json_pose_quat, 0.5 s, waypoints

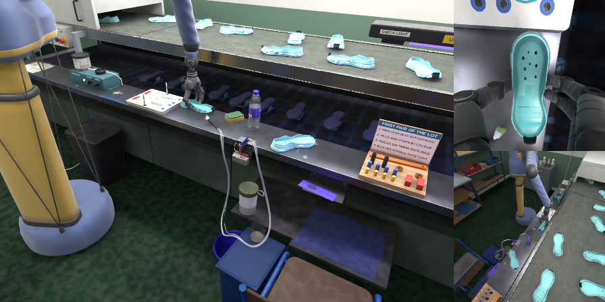R 302 -822 777, 0 0 -100, 88 -48 0, 57, tips 0 -41 170, 15 39 172, -15 39 171. Base. Camera -1387 -1118 1562, 83 4 -55, 6 -100 1
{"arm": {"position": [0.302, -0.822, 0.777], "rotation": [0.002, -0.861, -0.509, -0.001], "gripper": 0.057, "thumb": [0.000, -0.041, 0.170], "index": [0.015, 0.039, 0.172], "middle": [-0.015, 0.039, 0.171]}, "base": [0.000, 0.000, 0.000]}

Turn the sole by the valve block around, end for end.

{"arm": {"position": [0.303, -0.821, 0.777], "rotation": [0.003, -0.861, -0.509, -0.001], "gripper": 0.061, "thumb": [0.000, -0.043, 0.174], "index": [0.015, 0.041, 0.176], "middle": [-0.015, 0.041, 0.175]}}
